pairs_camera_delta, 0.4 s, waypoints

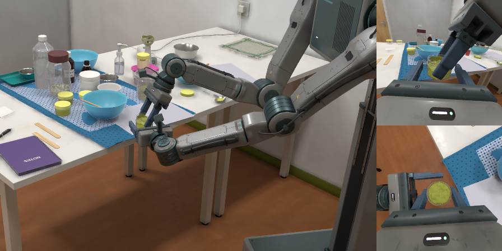R -147 -18 1783, -47 86 20, -41 -42 81, 57. L -149 -8 1789, -41 -43 81, 91 -13 40, 80. Camera 873, 6 -90 -44

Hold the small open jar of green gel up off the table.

R: position x=+0 y=+0 z=+0 grip=-10 | L: position x=+0 y=+0 z=+0 grip=-40
